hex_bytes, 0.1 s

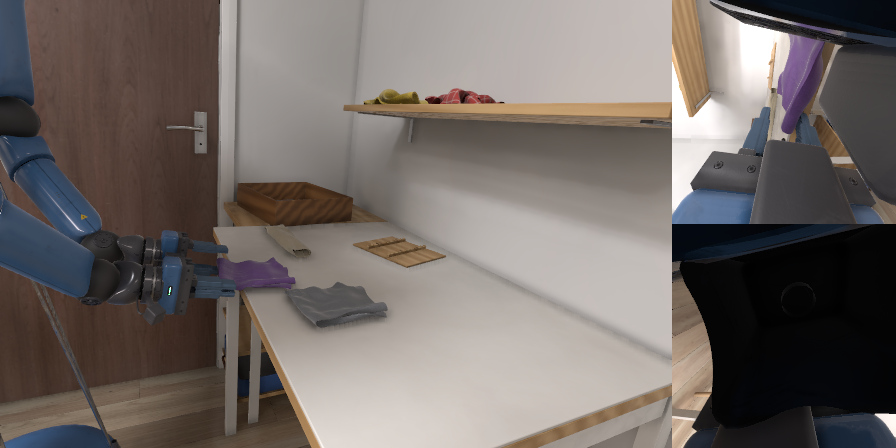R -183 330 706, 89 17 42, 15 -99 8, 4. L -230 313 810, 89 17 42, -15 99 -8, 39. Base. Camera 336, 2 25 97, 100 -8 0

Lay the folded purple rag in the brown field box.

800800800800800800FB280680D8037E280E800963800800800
